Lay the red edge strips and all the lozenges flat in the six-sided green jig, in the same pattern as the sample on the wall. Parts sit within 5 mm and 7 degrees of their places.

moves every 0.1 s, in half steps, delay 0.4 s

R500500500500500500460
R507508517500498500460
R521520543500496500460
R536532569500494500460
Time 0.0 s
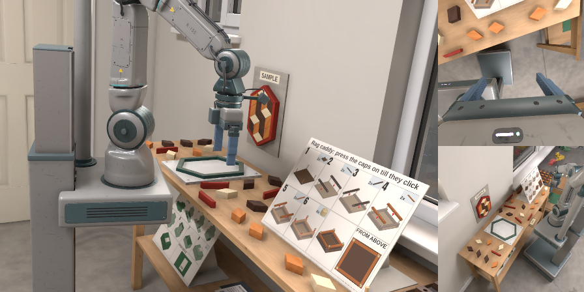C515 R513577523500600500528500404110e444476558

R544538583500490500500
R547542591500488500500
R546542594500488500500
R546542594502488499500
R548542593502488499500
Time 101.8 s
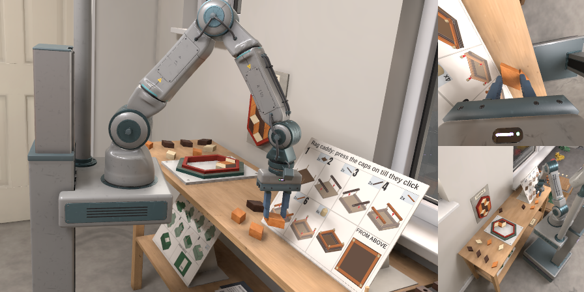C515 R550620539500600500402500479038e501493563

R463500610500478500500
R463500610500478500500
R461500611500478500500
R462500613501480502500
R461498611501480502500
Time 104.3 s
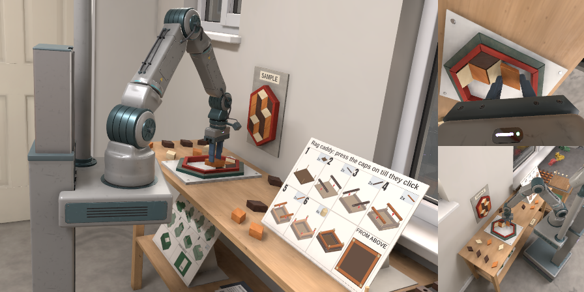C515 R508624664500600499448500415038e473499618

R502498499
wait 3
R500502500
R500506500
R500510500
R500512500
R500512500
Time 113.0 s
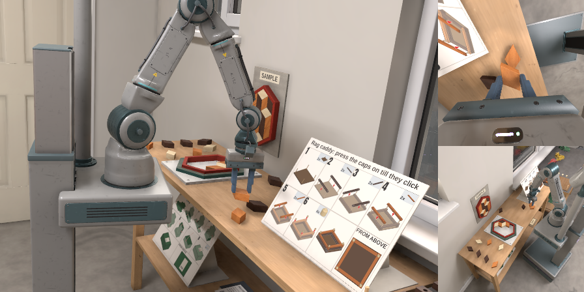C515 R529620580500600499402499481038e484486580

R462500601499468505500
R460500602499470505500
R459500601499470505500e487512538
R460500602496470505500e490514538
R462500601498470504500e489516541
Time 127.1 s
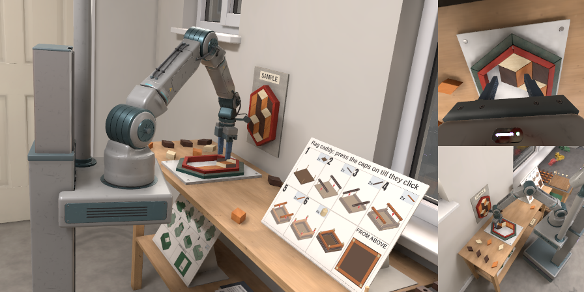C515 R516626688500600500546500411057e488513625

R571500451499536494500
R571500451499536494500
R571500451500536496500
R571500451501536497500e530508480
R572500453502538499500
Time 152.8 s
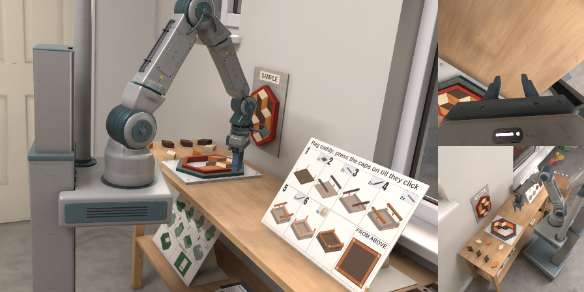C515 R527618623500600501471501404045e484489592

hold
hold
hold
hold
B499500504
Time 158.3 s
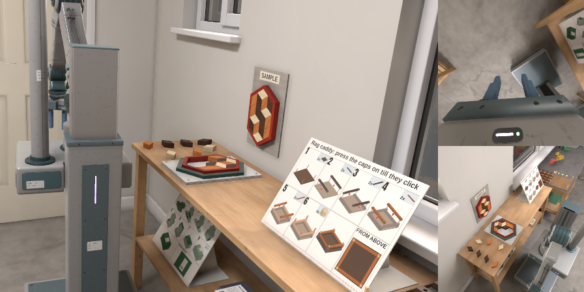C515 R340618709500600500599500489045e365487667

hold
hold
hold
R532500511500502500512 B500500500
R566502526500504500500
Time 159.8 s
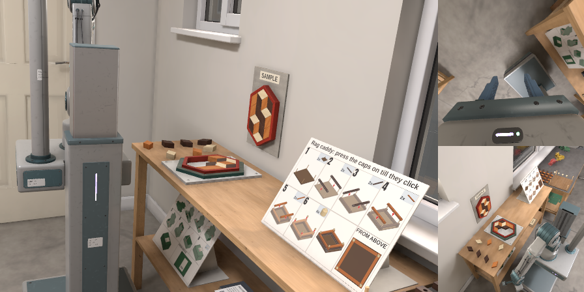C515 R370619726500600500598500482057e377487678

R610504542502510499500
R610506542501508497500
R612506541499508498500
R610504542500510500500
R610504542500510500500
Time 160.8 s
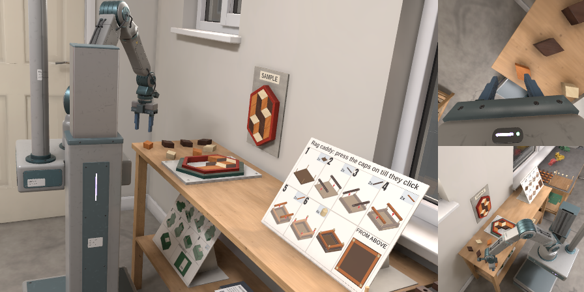C515 R424622746500600500594500467057e403498694

R612504541500510500500
R612504541502508499500
R612504541502508499500
R609506540502510499500
R607508539502510499500
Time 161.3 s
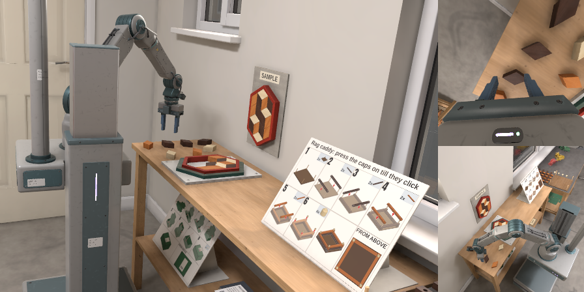C515 R455623758500600499591500459057e418509702

R597512535500508500500
R571522526500506500500
R541530515502504499500
R517520509
hold
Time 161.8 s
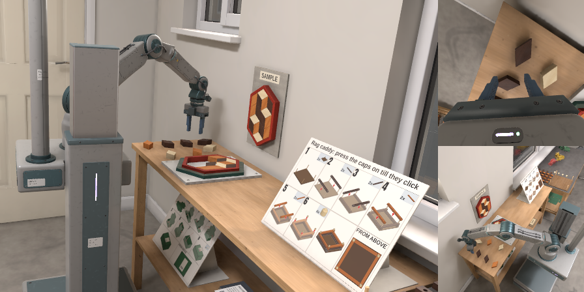C515 R484624769500600500587500451057e434528708

hold
R499500498
R500502500
R499510503500498500500
R497520506500496500500
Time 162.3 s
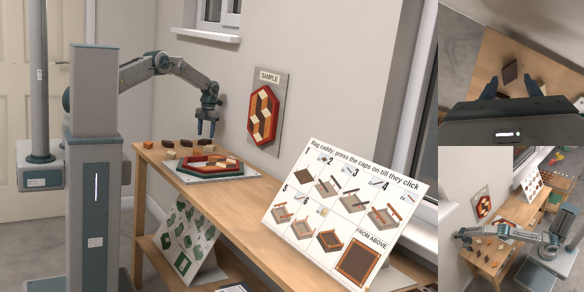C515 R494629773500600500586500449057e441541710

R498522504
R498516501
R500512500
R500510500
R500506500
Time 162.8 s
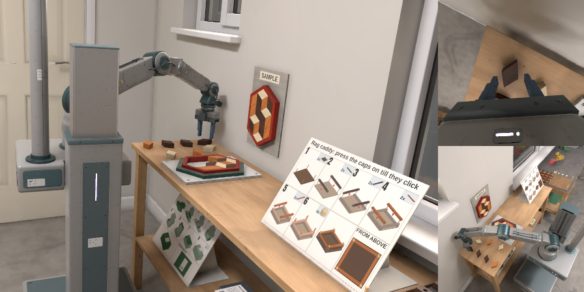C515 R494631773500600500586500450057e441542710

R500502500
R500500500500500500472
hold
hold
hold
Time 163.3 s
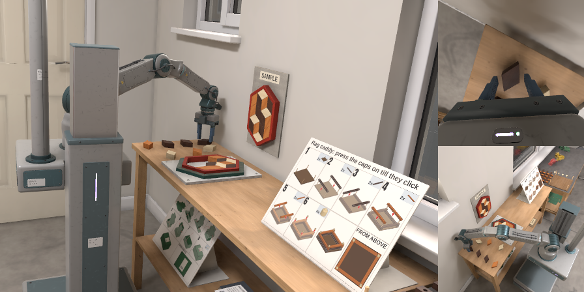C515 R494634774500600500587500450057e441544711

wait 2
R500468500
R500438496500498500500
R502422471500492500500
R505434441500486500500
R509460413500484500500
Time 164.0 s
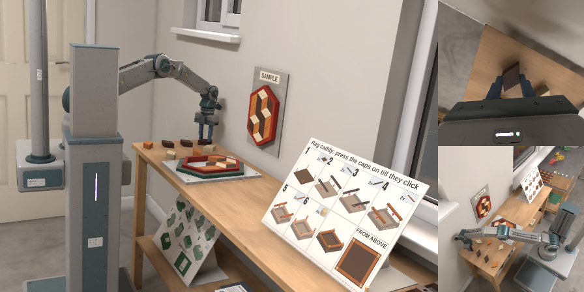C515 R494634774500600500587500450038e441544711

R511484396500482500500
R512498391500482500500
R514498390500484500500
R512500391498484501500
R511500389498482501500
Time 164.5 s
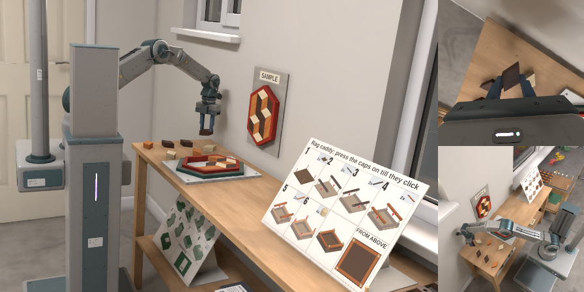C515 R495619763500600500590500457038e440527704

R511500389499482498500
R513498388499484498500
R514498390500484500500
R514500390498484501500
R514500390498482501500
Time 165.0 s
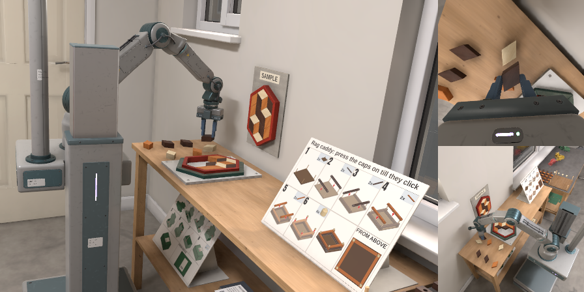C515 R498619735500600500596500472038e441512689

R512500391500482500500
R512500395500484500500
R511504405500486500500
R506516431500490500500
R505524458499494498500
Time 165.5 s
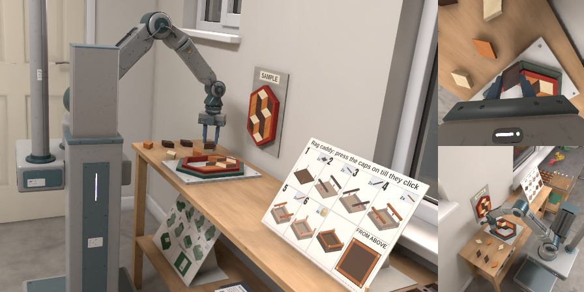C515 R502619706500600500599500487038e444503674

R502520483
R501508495
hold
hold
hold
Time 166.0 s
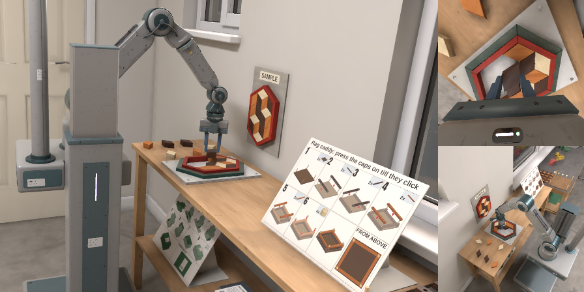C515 R504622686500600501600500498038e447500664

R496502500
R495506499
R495510499
R497510499
R500510500
R500510500
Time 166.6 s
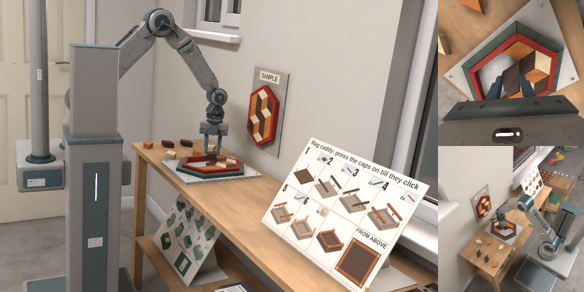C515 R504623685500600500600500498038e448501664

R502510499
R504510500
R506510499
R504510500
R503510498
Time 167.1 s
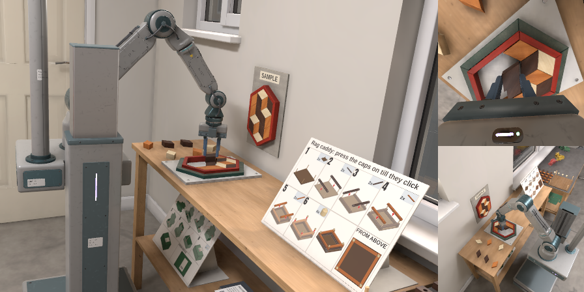C515 R504626685500600500600500498038e449502664

R504510500500500500508
R503508498
R500506500500500500510
R500502500500500500507
hold
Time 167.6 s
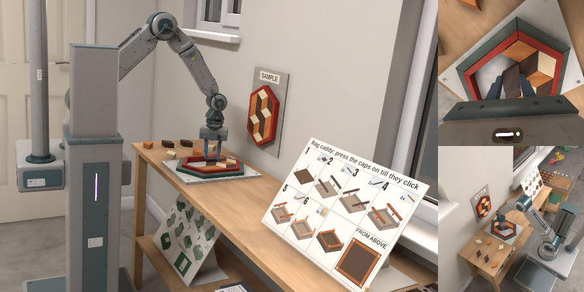C515 R505628684500600500600500498038e451503665

R500500500
hold
hold
hold
hold
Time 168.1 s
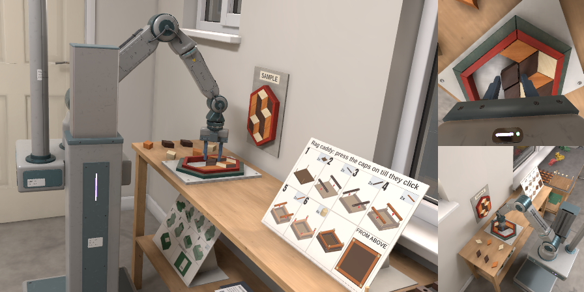C515 R505630684500600500600500498045e452504665

hold
R500488500
R497476506500500500512
R485470537500496500500
R470474571500490500500
R459484596500484500500
R455492605500482500500
R455498608500482500500
R454500611500482500500
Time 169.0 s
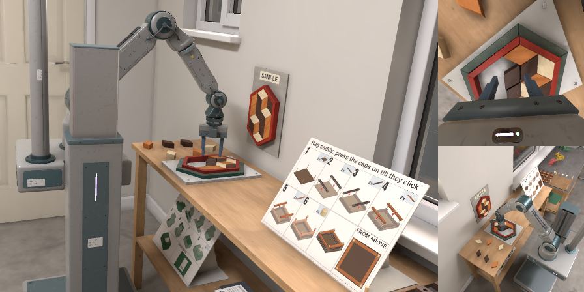C515 R503626689500600500600500500057e449502665

R456500610500480500500
R453500609500480500500
R453500609501482502500
R453500609501482502500
R455500608500482500500
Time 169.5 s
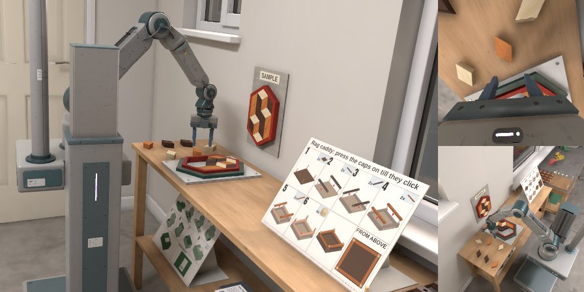C515 R492624716500600500599500516057e442503677

R455502608500482500500
R457506604502482499500
R462514592502482499500
R474528562500488500500
R488540530500494500500
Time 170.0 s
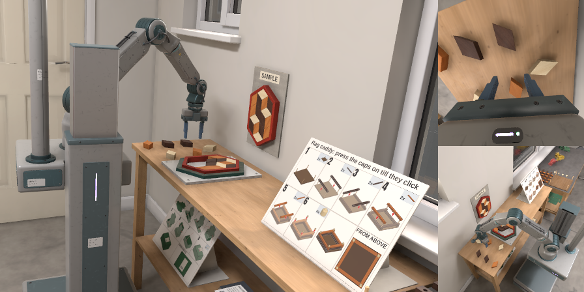C515 R480624744500600500595500532057e437509690

R498530508
hold
hold
hold
hold
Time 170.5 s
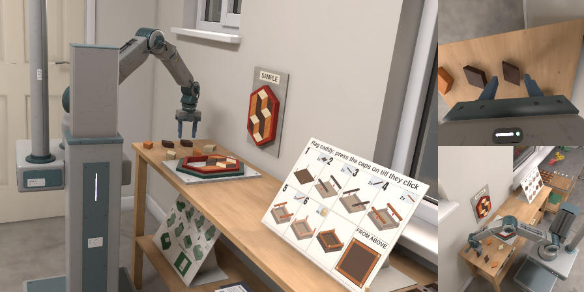C515 R473631761500600499591500542057e435519701

hold
R502502499
R502506499500498500500
R502510499
R502512499
R502510499
R500510500
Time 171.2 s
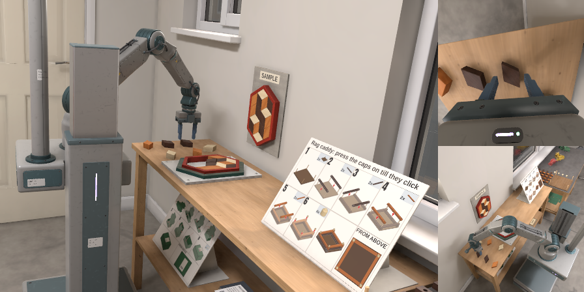C515 R473631761500600500591500542057e435520701

R500508500
hold
hold
R500500500500500500472
hold
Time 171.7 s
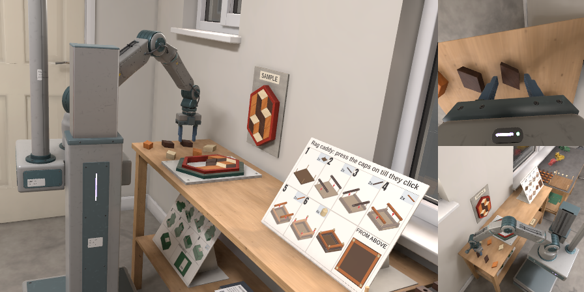C515 R473634761500600500590500543057e436521702

hold
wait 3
R500468500500502500500
R500438496500506500500
R504424475500520500500
R510440450500532500500
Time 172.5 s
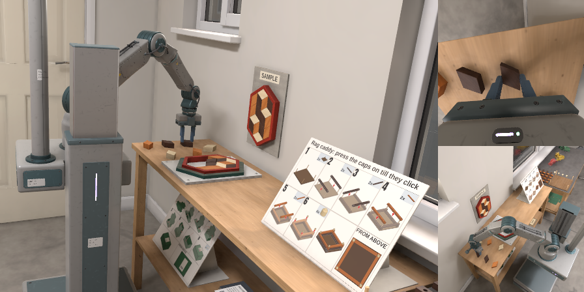C515 R473634761500600500590500543038e436522702

R517464430500538500500
R518486417500540500500
R520498412498540501500
R519500410499540503500
R521500409500540500500
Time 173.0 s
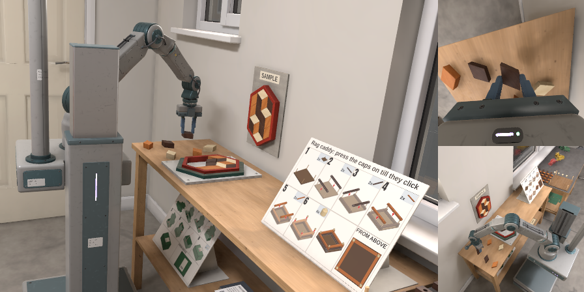C515 R474622756500600500595500531038e433512697

R519500410500540500500
R521500409498540501500
R519500410498540501500
R521500409500540500500
R520500412500540500500
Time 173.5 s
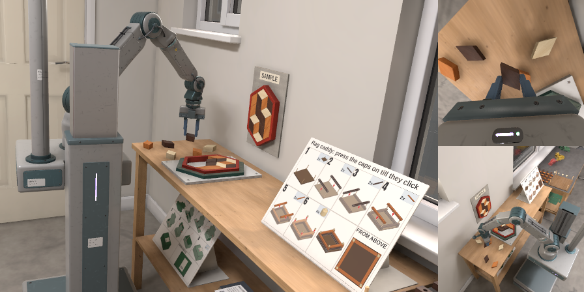C515 R479620734500600501600500496038e433503687

R522500411498540501500
R520500412498540501500
R519500410500540500500
R521500409500540500500
R519500410498540501500
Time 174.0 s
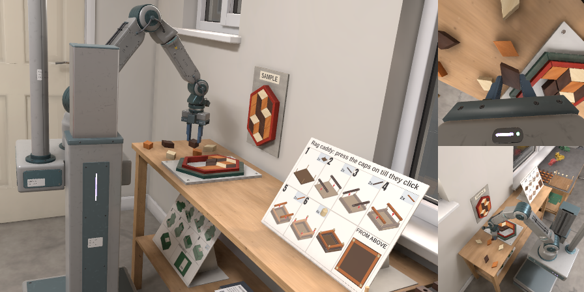C515 R484620710500600501592500460038e433498678

R519500410498540501500
R519502410500540500500
R520504416499536498500
R515516435500528500500
R509526460498518501500
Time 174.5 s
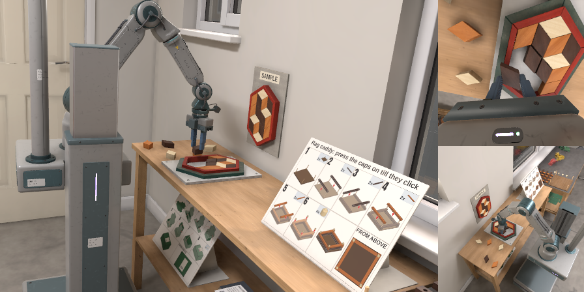C515 R490620687500600500572501431038e436495670

R504520479500510500500
hold
hold
hold
R499502503
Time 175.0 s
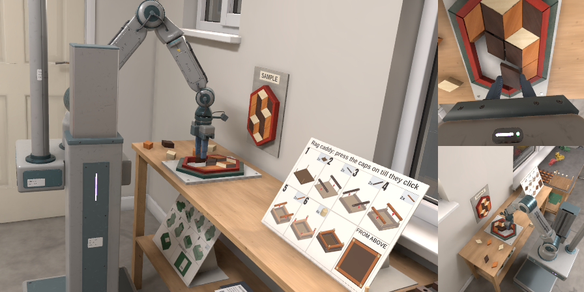C515 R494623669500600500550501413038e440495665

R498504504
R496506505
R498508504
R498510501
R502512499
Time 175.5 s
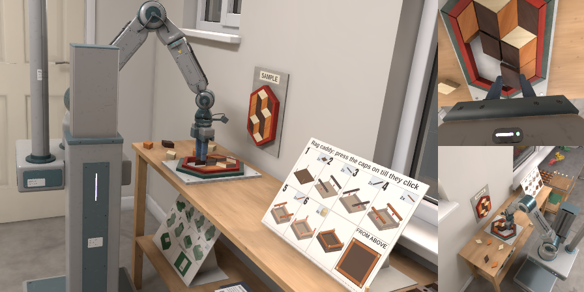C515 R494624668500600500548500412038e441496664

R503512498
R503510498
R503510498
R502510496
R504510495500500500508
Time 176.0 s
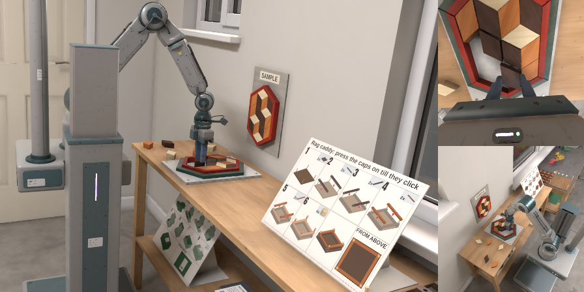C515 R494627669500600500548500412038e442497665

R503508498
R502506499500500500510
R500504500500500500507
hold
hold
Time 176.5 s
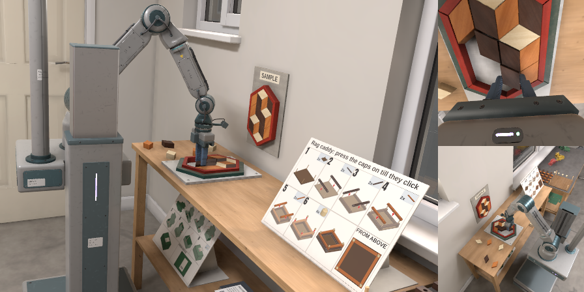C515 R494629668500600500549501413038e444499665

hold
hold
hold
hold
R500488500
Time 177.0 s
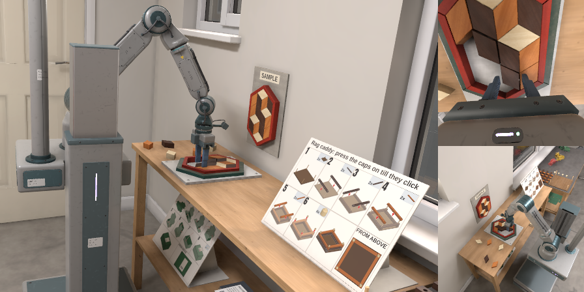C515 R495630668500600500548500413048e445499665

R496476505500502500512
R477470528500510500500
R454474552500520500500
R438484572500530500500
R433494575500536500500
R430500578498540501500
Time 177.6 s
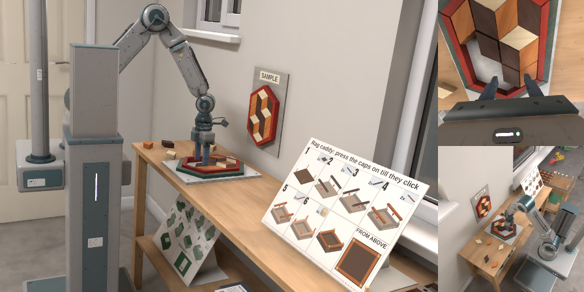C515 R494627669500600500547500412057e443498665

R428500579498540501500
R429500581500538500500
R430500578501538502500
R431500580501540502500
R431500580500540500500
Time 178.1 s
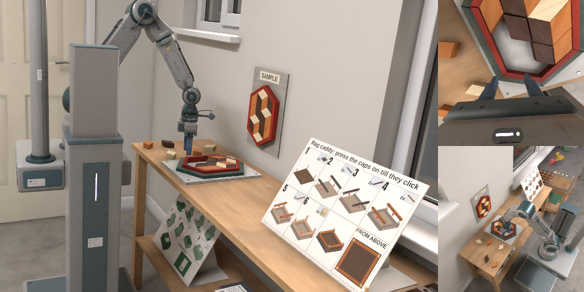C515 R478624687500600500520500402057e430494675

R430500578500538500500
R430500578500538500500
R430500578501538502500
R428500579501540502500
R430500578500540500500
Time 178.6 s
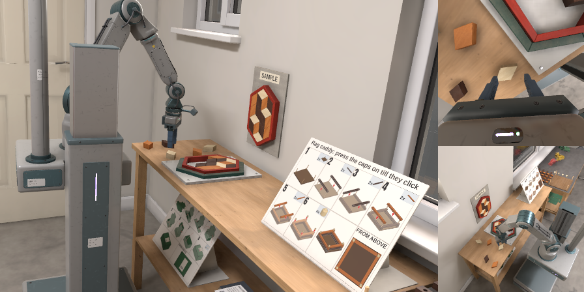C515 R462624705500600500488500401057e415494686

R430502578500538500500
R434506576500538500500
R442516567500536500500
R461530544500526500500
R483538519501514502500
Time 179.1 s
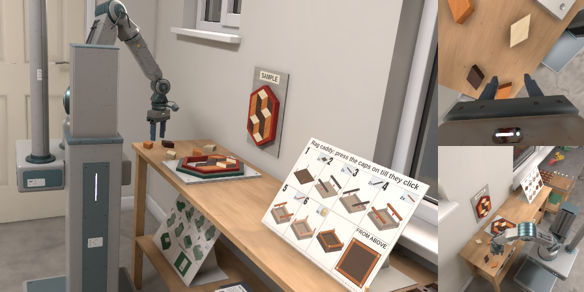C515 R442624728500600500452500412057e398497695

R498528504
hold
hold
hold
hold
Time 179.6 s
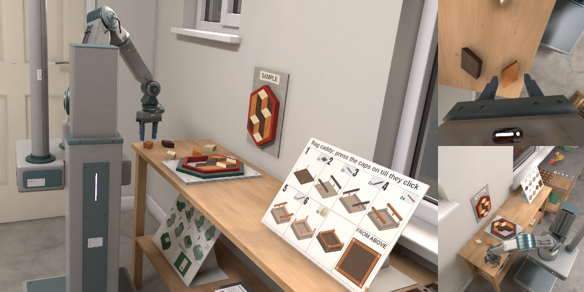C515 R431630739500600500433500426057e388504703

R499502503
R500506504500502500500
R500510504
R501510502
R500510500
R502508499
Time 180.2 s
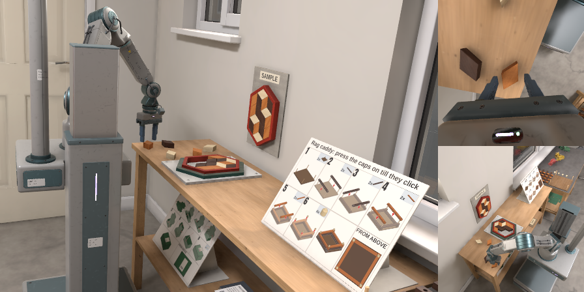C515 R431631740500600500433500426057e389505704

R500506500
hold
hold
R500500500500500500472
hold
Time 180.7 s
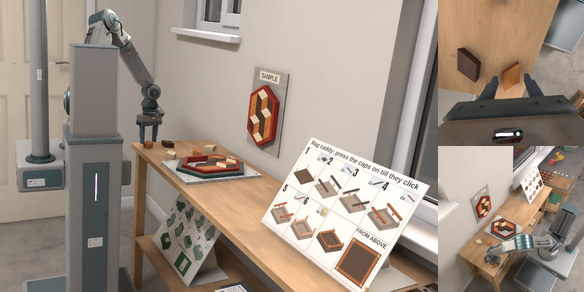C515 R431634740500600500433500426057e389507705

hold
hold
hold
hold
R500470500500498500500
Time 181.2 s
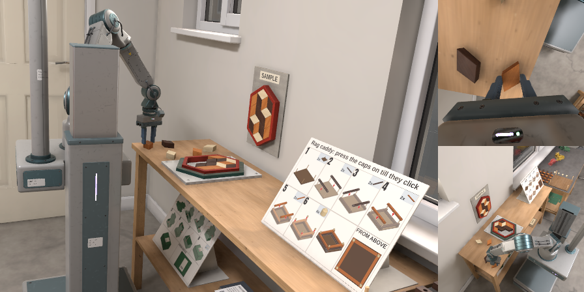C515 R431634740500600500433500426038e389507705

R502440496500494500500
R519426484499484498500
R538438473499472498500
R557462462500464500500
R569484452500462500500
R575496446502462499500
R575500446503464498500
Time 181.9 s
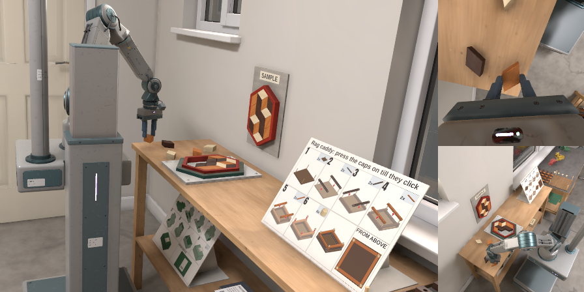C515 R433624739500600500437500423038e388502700

R575498446505464497500
R574500449505464497500
R574500449506464499500
R574500449506464499500
R573498447506462499500
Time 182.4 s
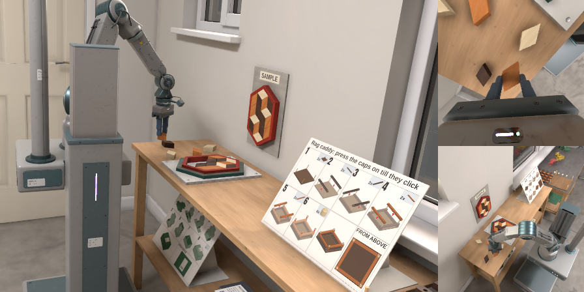C515 R450619727500600501465502406038e401496693

R572498448506462499500
R573500447505464501500
R574500449505464501500
R574500449504462500500
R573498447504462500500
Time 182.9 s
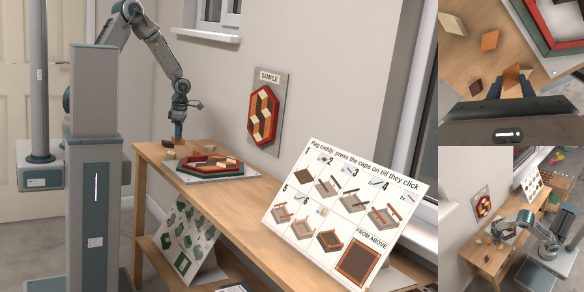C515 R469619714500600507497507400038e417494685

R571502447502464499500
R566506450500466500500
R550516463500474500500
R531524477500484500500
R513520490
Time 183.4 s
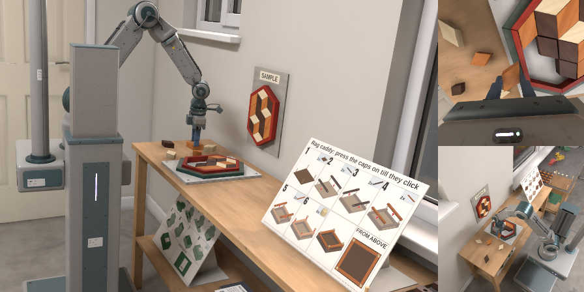C515 R488619701497599511530511405038e433497676

hold
hold
hold
hold
R500500500
